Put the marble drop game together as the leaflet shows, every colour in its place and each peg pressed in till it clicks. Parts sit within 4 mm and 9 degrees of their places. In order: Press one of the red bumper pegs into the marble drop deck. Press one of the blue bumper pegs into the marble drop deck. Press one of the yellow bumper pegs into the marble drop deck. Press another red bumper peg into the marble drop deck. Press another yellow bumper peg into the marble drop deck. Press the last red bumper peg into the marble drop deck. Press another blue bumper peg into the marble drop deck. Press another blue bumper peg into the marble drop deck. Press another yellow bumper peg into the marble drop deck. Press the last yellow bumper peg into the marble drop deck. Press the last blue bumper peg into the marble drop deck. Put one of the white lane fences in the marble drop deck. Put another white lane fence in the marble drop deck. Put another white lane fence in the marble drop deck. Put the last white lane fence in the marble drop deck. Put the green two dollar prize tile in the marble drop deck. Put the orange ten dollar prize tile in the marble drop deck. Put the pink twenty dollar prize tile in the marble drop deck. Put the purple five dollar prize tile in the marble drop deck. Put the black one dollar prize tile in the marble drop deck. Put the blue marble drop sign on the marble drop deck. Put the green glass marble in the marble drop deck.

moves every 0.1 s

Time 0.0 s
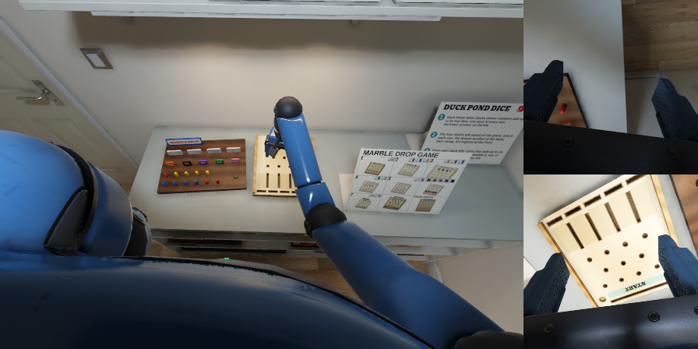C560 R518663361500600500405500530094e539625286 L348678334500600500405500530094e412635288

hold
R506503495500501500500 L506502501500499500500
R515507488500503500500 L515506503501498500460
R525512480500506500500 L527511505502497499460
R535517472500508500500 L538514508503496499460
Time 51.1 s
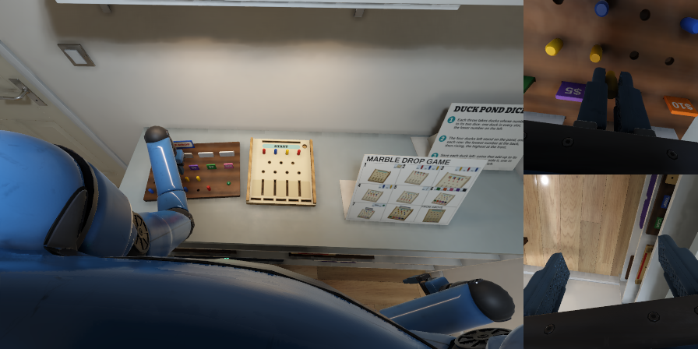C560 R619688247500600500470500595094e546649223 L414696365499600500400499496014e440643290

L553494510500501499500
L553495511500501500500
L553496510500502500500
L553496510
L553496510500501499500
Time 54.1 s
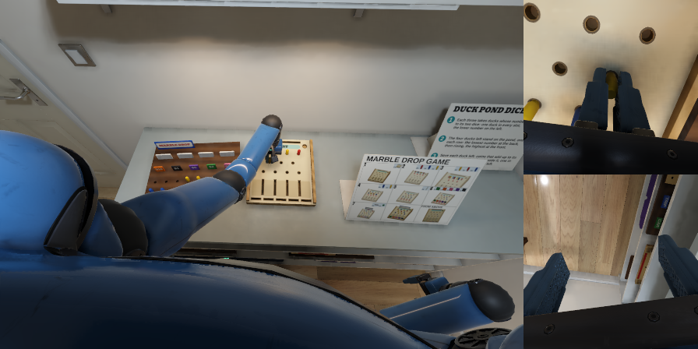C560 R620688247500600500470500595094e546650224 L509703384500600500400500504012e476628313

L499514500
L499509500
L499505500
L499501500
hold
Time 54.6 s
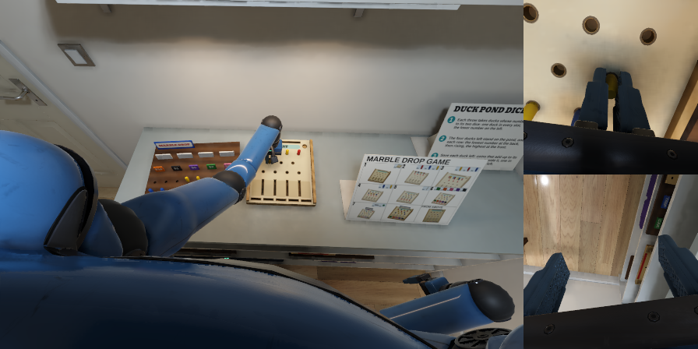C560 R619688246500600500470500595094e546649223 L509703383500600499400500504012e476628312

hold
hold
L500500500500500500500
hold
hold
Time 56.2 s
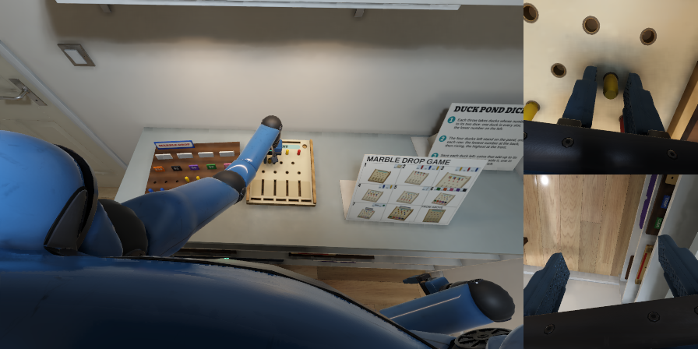C560 R619688247500600500470500595094e546649223 L509703383500600499400500504030e476628312

hold
L499492500
L498481499500500500504
L487478494500499500500
L471483486
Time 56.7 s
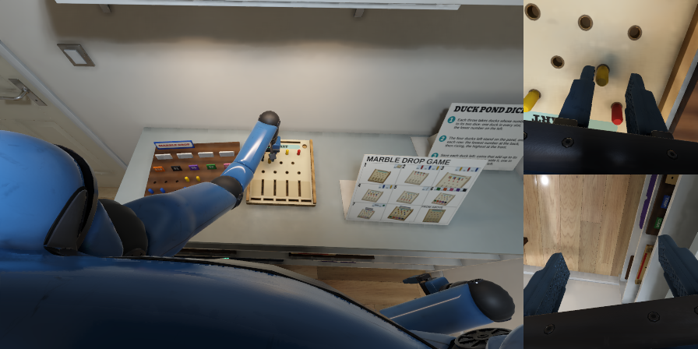C560 R619688246500600500470500595094e546649223 L505696381500600500400500503034e474631309

L458492480500498500500
L452499478
L451504477500498501500
L451506476500498501500
L452507477499498500500
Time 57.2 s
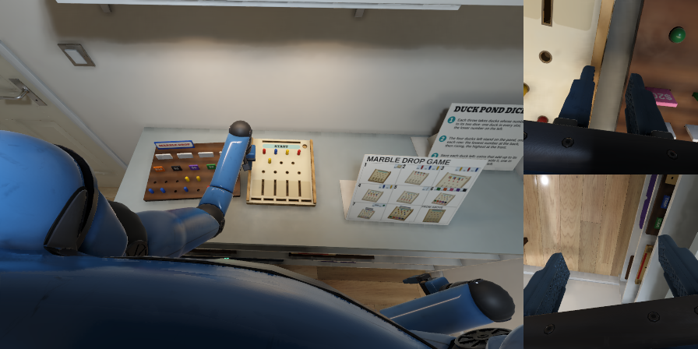C560 R620688247500600500470500595094e546649223 L479697369500600500400500500034e461643293

L452506477499498500500
L452506477500498501500
L451506476500498501500
L452506477
L453506478500498500500
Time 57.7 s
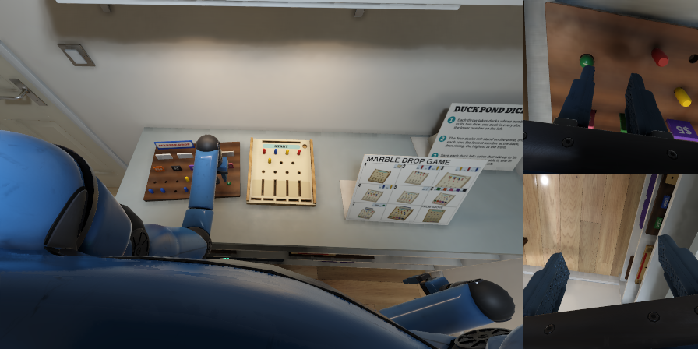C560 R620688247500600500470500595094e546649224 L453700356500600500400500497034e453648278

L461506481
L473506486500499501500
L485504493
L494501498
hold
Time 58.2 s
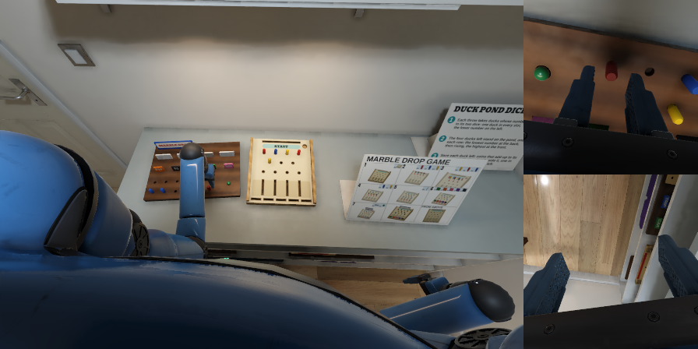C560 R619688247500600500470500595094e546649223 L442702351500600500400500495034e451649272

L500500500
hold
L500505500500499500500
L500514500
L499518500
L499518500
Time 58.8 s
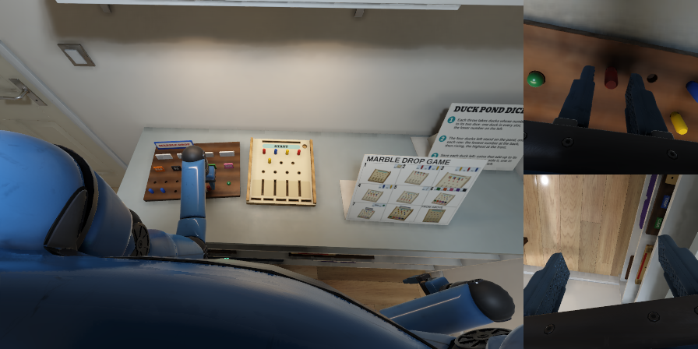C560 R620688247500600500470500595094e546649224 L442707351500600500400500494034e451649272

L500512500
L500504500
L500500500
L500500500500500500466
hold
hold
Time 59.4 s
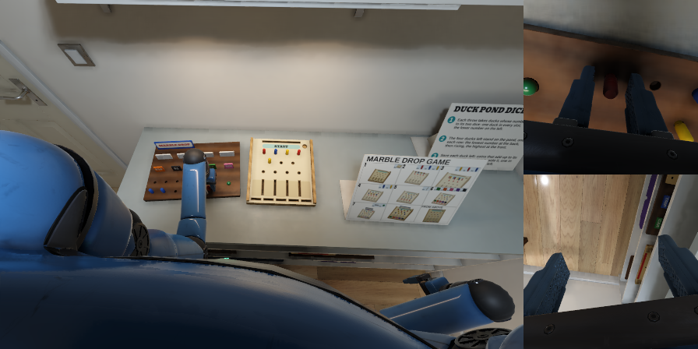C560 R619688247500600500470500595094e546649224 L442710351500600500400500494034e451649272

hold
hold
hold
L500496500
L501486500
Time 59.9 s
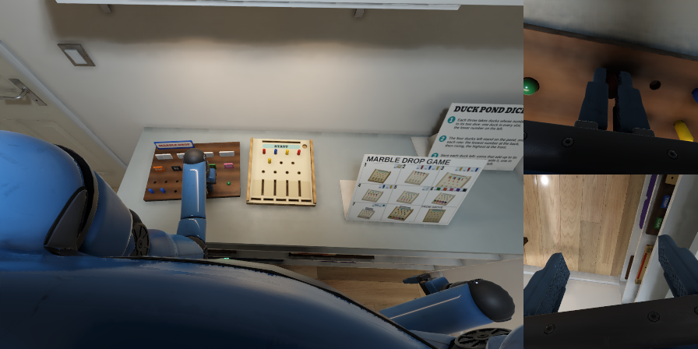C560 R620688247500600500470500595094e546649223 L442710351500600500400500494012e451649272

L506476503
L523476509
L539480515499501500500
L548486519499502500500
L550490520500502500500
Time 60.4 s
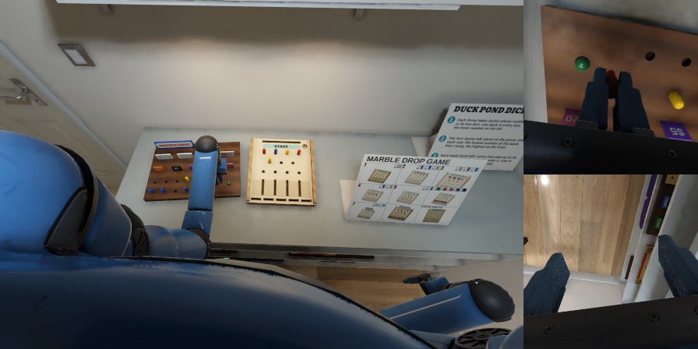C560 R620688247500600500470500595094e546649224 L457699357499600499400499496012e453648279

L551491520
L551490520500502499500
L550490520
L550491520500502499500
L551491520
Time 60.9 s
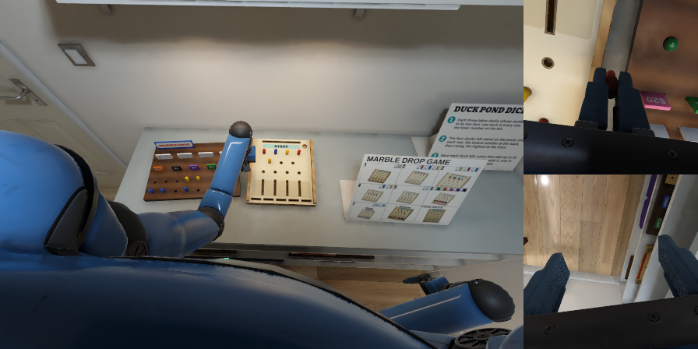C560 R620688247500600500470500595094e546649223 L485694368499600499400499499012e462643293

L551490520501502499500
L551491520
L551493520500502500500
L550497520500502500500
L545501518
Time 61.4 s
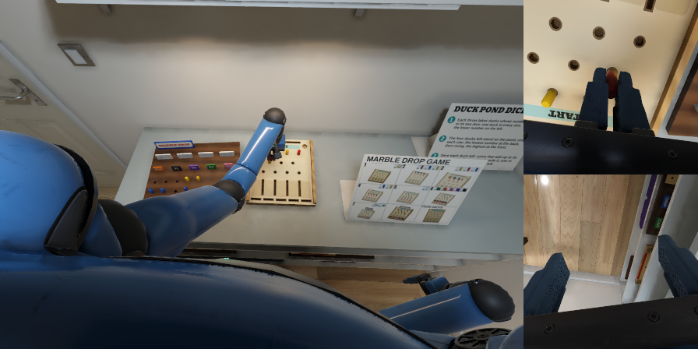C560 R619688247500600500470500595094e546649223 L513690379499600499400499502012e477631309

L531507512501501499500
L516511506
L505508503
hold
hold
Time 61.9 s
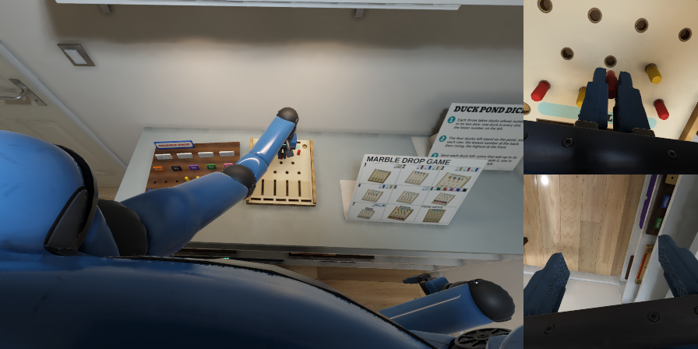C560 R619688247500600500470500595094e546649223 L522694383500600500400500503012e483624314

hold
L501507498499501500500
L501515497
L500515498
L500512500
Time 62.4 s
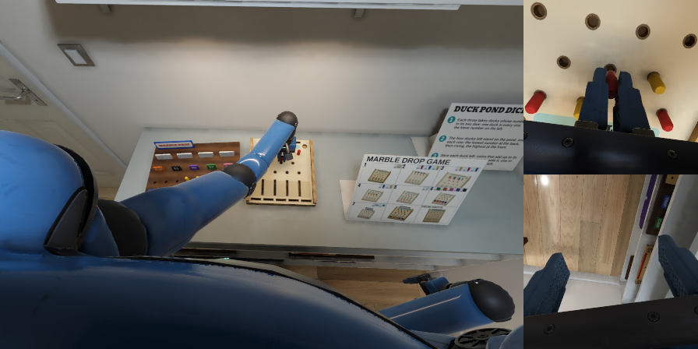C560 R619688246500600500470500595094e546649223 L522698382500600499400500504012e484623315

L500512500
L500513500
L500513500
L499514499
L499513499
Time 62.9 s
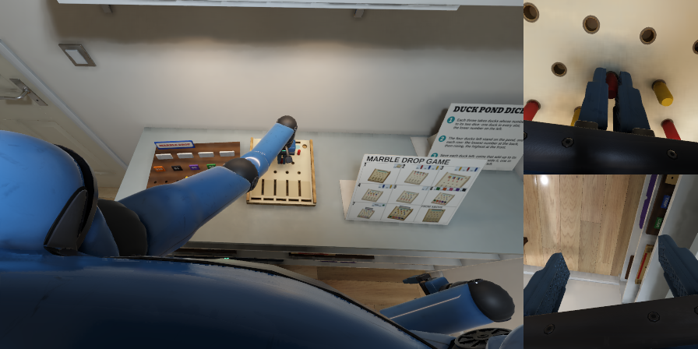C560 R620688247500600500470500595094e546650224 L523704384500600500400500504012e485621318

hold
L499505499
L499501499
hold
hold
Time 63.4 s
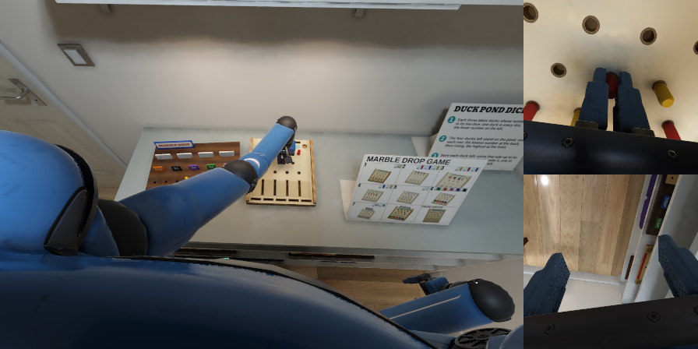C560 R619688246500600500470500595094e546649223 L522703382500600499400500504012e484622316

hold
L500500500500500500518
hold
hold
hold
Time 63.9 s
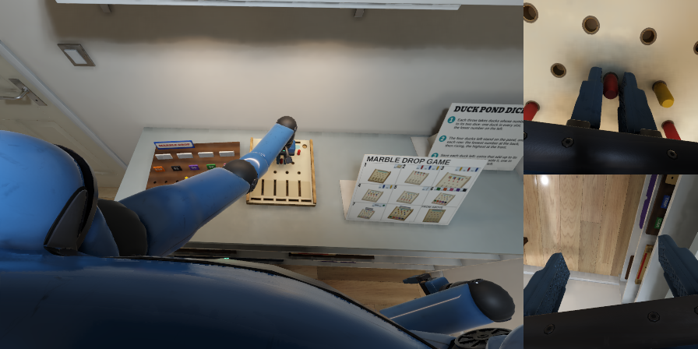C560 R619688246500600500470500595094e546649223 L522704382500600499400500504028e485621316

hold
hold
L499498500
L499488500
L496478499500500500504
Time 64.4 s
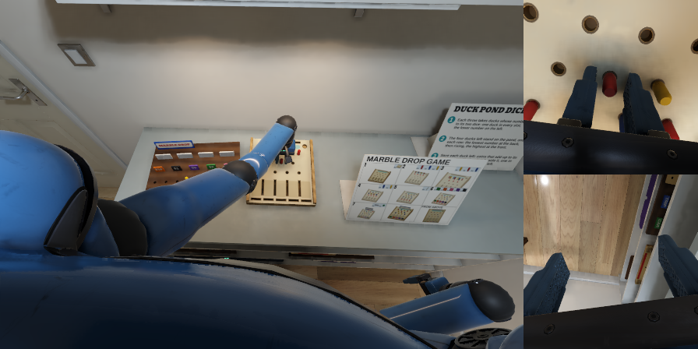C560 R619688247500600500470500595094e546649223 L522701383500600499400500504030e484622316

L481478494501500500500
L464483488502499500500
L453491485503498500500
L449498485503499500500
L447503484503499500500
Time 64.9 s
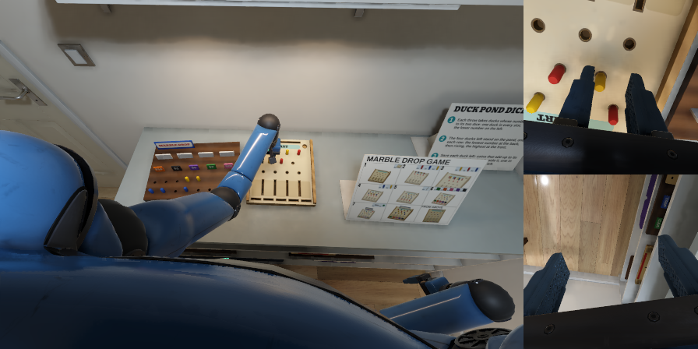C560 R620688247500600500470500595094e546650224 L503694377501600504400500503034e471637302

L448504484503498501500
L448504484502498501500
L448504484503499500500
L447505484503499500500
L447505484503499501500
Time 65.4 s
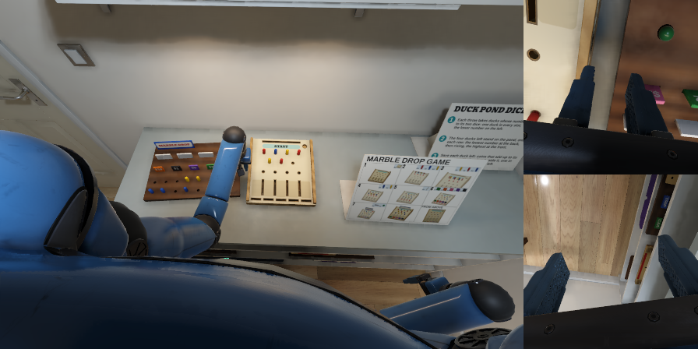C560 R619688247500600500470500595094e546649223 L475696368501600510400501500034e457646285

L448504485503498501500
L449504485503498501500
L449504485502499501500
L449504484502499501500
L449504484503499501500
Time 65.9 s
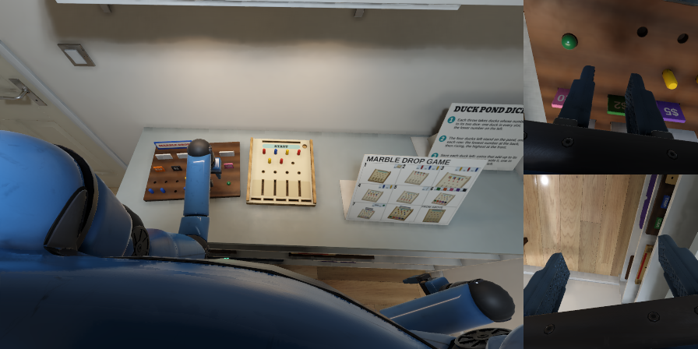C560 R619688247500600500470500595094e546649223 L446698360500599515400500498034e451649272

L449504484503499500500
L449504485502498500500
L451505486502498501500
L461505488502499501500
L474505492502499501500
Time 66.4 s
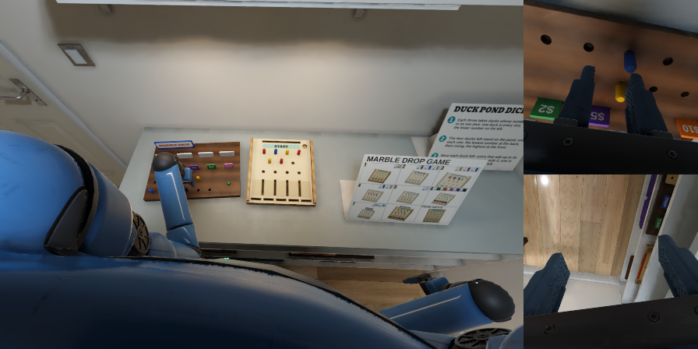C560 R620688247500600500470500595094e546649223 L420700352500598520400501495034e449650266

L487503496
L496501499
hold
hold
L500509501
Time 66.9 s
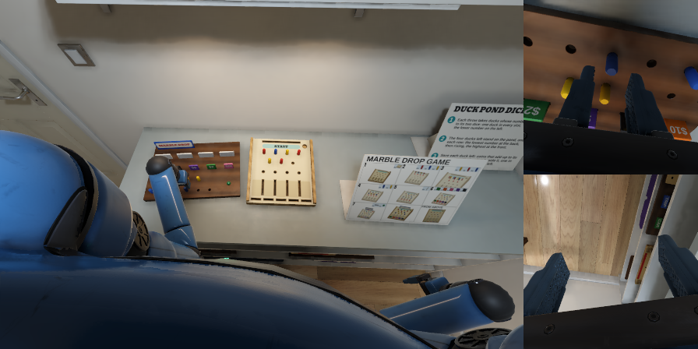C560 R619688247500600500470500595094e546649223 L417701351499598520400500495034e449650266

L499517501
L500518500
L500515500
L500509500
L500503500
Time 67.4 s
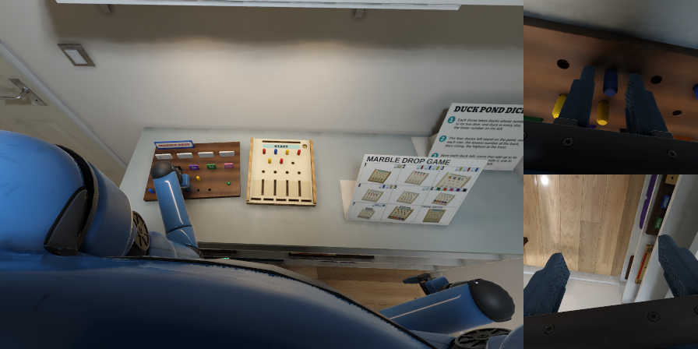C560 R620688247500600500470500595094e546649223 L417709351499598520400500495034e449650266

hold
L500500499500500500466
hold
hold
hold
hold
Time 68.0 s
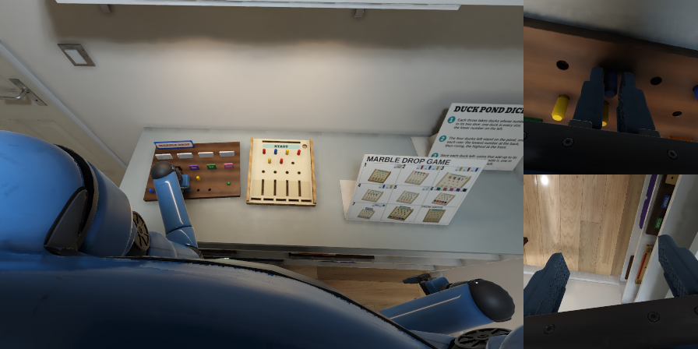C560 R620688247500600500470500595094e546649223 L417710351499598520400500495014e449650266

hold
hold
hold
L500497500
L501487501
L505477502
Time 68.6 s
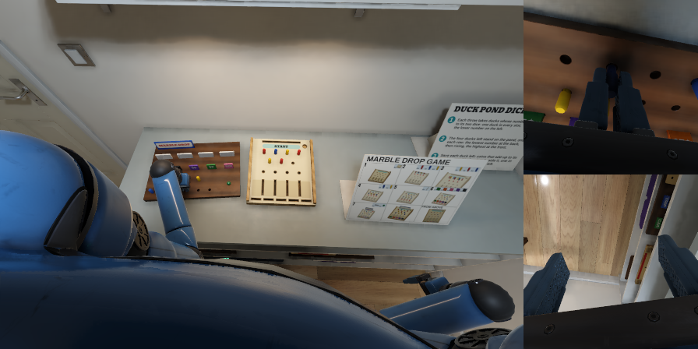C560 R620688247500600500470500595094e546649223 L417706351499598521400500495013e449650265

L522477506
L540482510500501500500
L550488513
L553492514500502500500
L553493514
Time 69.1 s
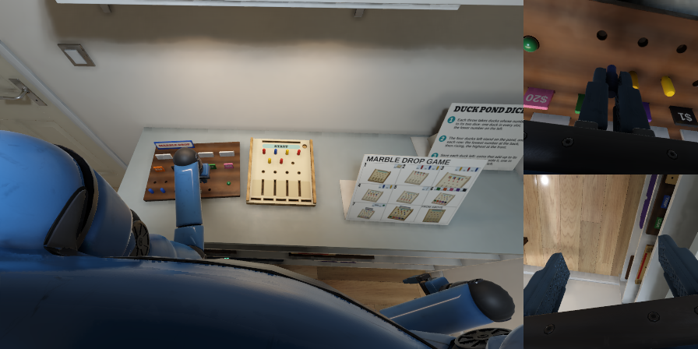C560 R619688247500600500470500595094e546649223 L440698357498598520400499497013e451650266

L553494514500501499500
L553494515
L553494515500501499500
L554493515500502499500
L554493514
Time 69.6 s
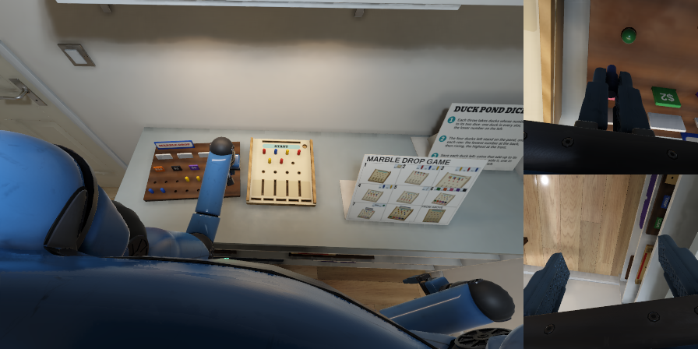C560 R620688247500600500470500595094e546649223 L470694365499598520400499499013e455649274

L554493515500501499500
L553494515500502499500
L553494514
L553493514
L553493515501502500500
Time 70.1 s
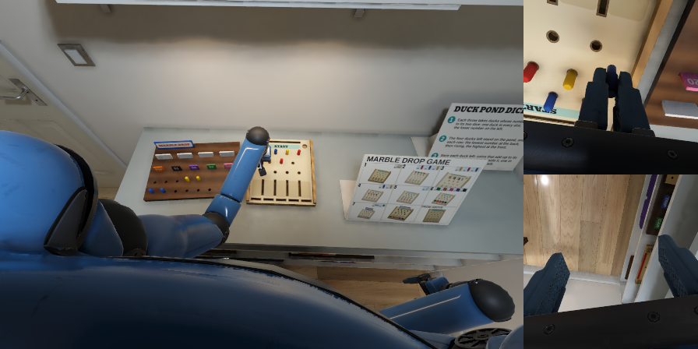C560 R620688247500600500470500595094e546649223 L499691373499598520400499501013e465644288

L554494515
L553495514500501499500
L553496514500501499500
L552499514500502499500
L548502513
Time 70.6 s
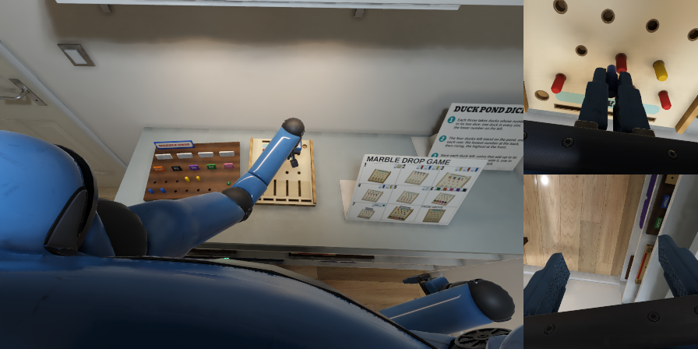C560 R619688247500600500470500595094e546649223 L528690381500598521400499504013e481634302

L533507509
L518511504
L506508501
L501502500
hold
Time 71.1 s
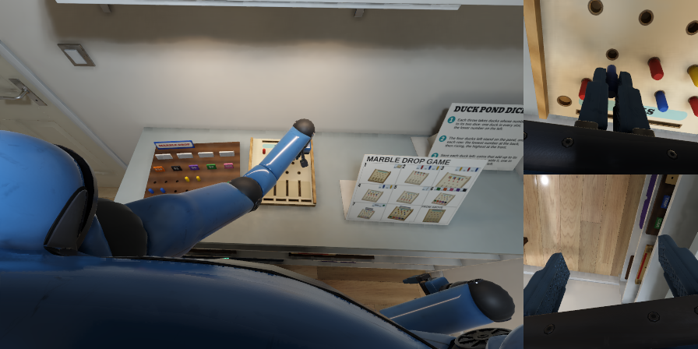C560 R620688247500600500470500595094e546649223 L536693383501598521400500504013e488628307

hold
L500508501
L500515501500501501500
L500514500
L500512499
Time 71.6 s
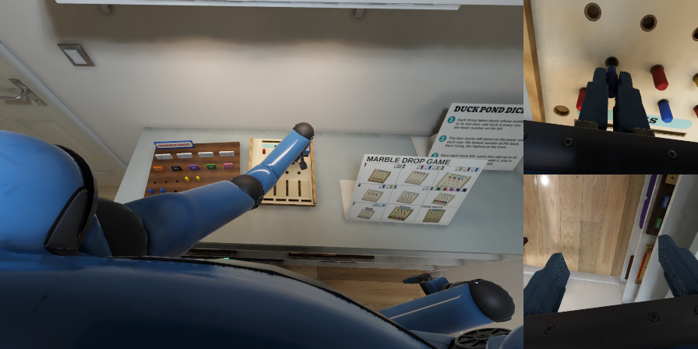C560 R619688246500600500470500595094e546649223 L536699383500598521400499505013e488626308

L499512500
L499512500
L499513500
L500515500
L499514500
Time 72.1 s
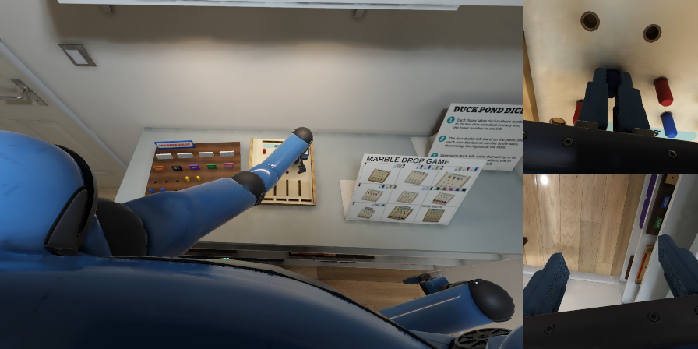C560 R620688247500600500470500595094e546650225 L536703384500598521400499505013e490625310

L499509500
L499505500
L499501500
L499500500
hold
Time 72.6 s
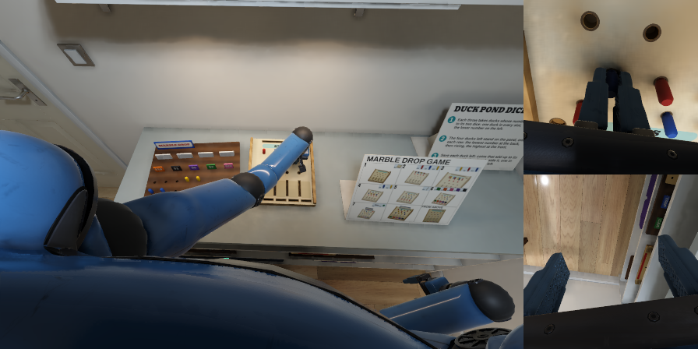C560 R619688246500600500470500595094e546649223 L536703383500598520400499505012e489625308

hold
L499500500501500499518
hold
hold
hold
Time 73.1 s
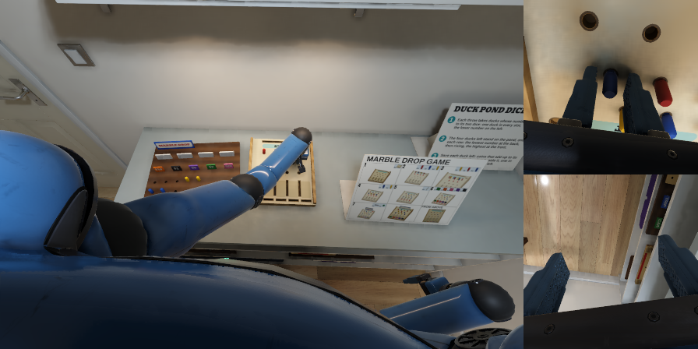C560 R619688246500600500470500595094e546649223 L536703383501598521400500505030e489626308

hold
hold
L501498500
L500488500
L496478499499500500504
L478478495
